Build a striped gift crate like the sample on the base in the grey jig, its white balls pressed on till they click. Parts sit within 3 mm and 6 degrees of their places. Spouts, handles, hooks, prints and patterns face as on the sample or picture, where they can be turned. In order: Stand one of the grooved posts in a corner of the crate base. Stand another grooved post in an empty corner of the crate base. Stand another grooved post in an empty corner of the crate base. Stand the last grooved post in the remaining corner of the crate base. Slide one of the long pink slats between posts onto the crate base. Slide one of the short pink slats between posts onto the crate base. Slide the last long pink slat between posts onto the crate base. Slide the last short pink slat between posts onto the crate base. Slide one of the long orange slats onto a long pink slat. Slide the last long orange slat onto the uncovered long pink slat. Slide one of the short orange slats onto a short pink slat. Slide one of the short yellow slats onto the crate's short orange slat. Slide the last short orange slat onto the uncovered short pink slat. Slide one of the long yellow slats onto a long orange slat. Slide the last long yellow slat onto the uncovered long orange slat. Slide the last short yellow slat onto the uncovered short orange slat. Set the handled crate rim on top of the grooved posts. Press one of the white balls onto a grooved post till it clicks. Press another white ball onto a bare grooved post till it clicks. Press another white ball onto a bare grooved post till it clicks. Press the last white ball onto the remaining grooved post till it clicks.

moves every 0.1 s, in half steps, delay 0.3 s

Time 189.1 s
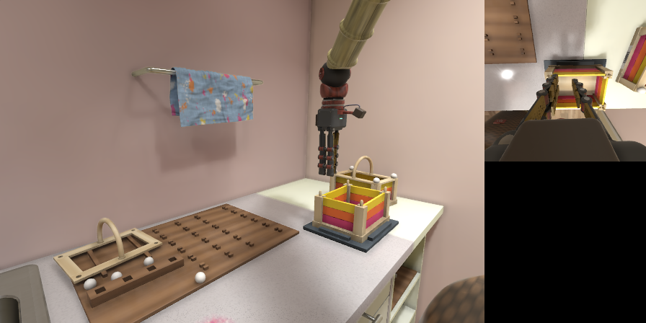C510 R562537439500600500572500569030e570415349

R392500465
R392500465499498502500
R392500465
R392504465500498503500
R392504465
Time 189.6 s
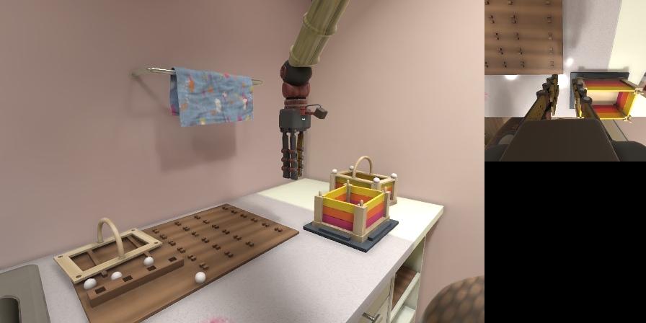C510 R533537430501600500571500571030e557413344

R392504465500496500500
R391506466
R391508466499498502500
R393508466500498503500
R393506466
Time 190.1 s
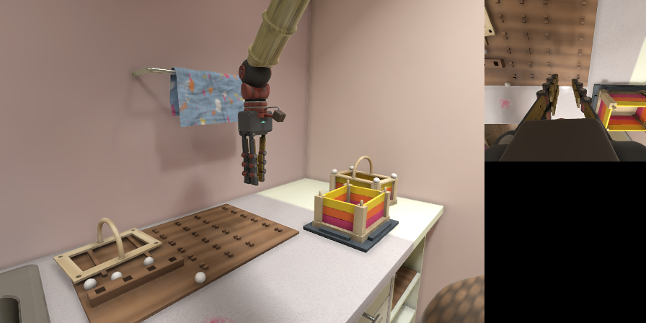C510 R504539422501600500569499572030e545414341

R395508464500498503500
R393508466
R395510467499498502500
R394510469499496502500
R394510469
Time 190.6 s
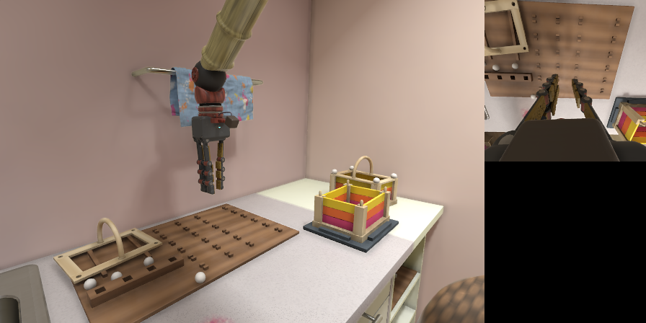C510 R476542413501600500568500573030e530419340

R395510467500498503500
R396510465
R396510465500498503500
R397510468
R403512470500498500500
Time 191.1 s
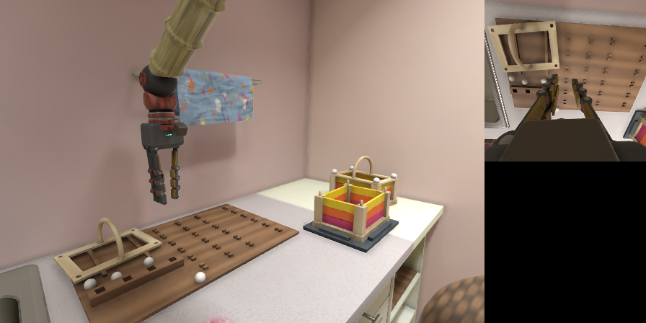C510 R447546405501600500566500575030e515427339

R410510473
R431508476500498503500
R455504484
R479498492
R491496496
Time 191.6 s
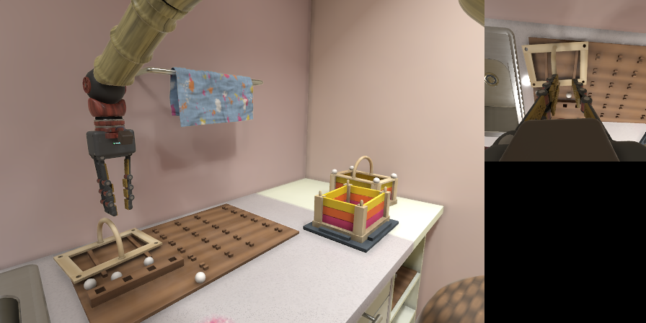C510 R422549397501600500566499576030e499440337

R497496498
hold
hold
hold
hold
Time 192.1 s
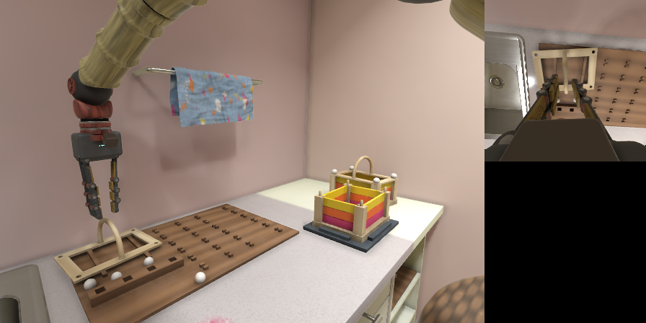C510 R414550395500600500565500576030e495444336

R506500499
R506506502500498500500
R506516502
R504528501
R504530501500500500470
R503520500
R503508500
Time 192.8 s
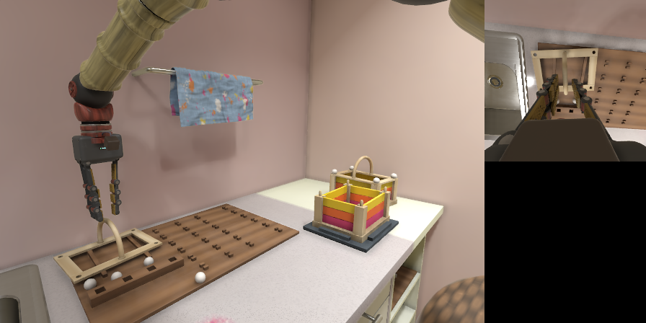C510 R415552395500600500564500577030e495445337

hold
hold
hold
hold
hold
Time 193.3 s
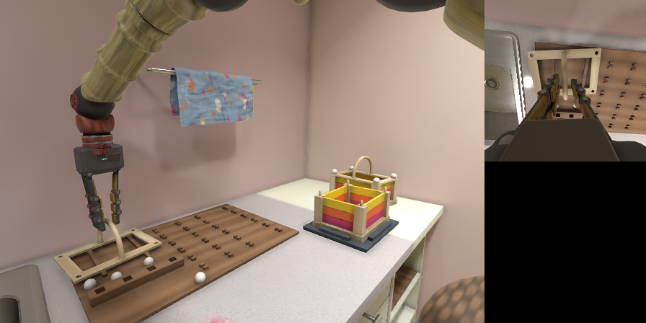C510 R415558395500600500564500577023e494448338

hold
hold
R506490499
R508480499
R520472503
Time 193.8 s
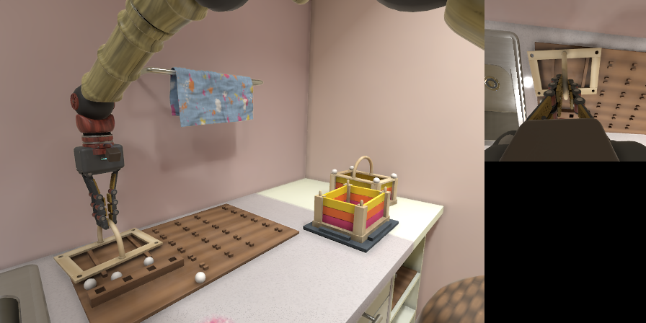C510 R415558395500600500564500577011e494448338

R540468507
R566464514500502500500
R590462519
R604460525500502500500
R608460525500502500500
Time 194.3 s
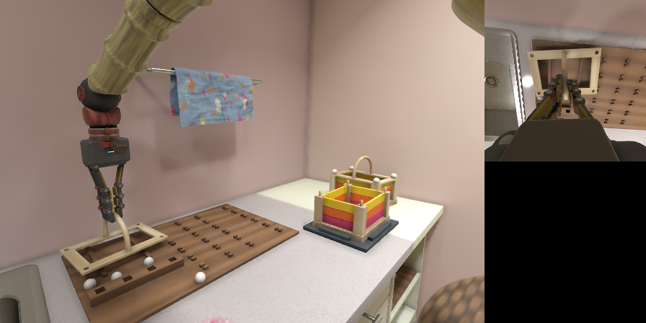C510 R420553396500600500564500577011e497443337

R609462524
R609466524500504497500
R608466525
R610466527
R611466525500502500500
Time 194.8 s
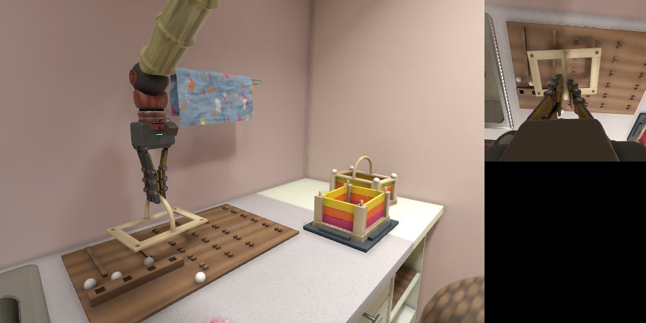C510 R447544403499600500566500575011e513427337

R611468525500504500500
R613470526
R613470526500502497500
R611470525500502497500
R611472525500504497500
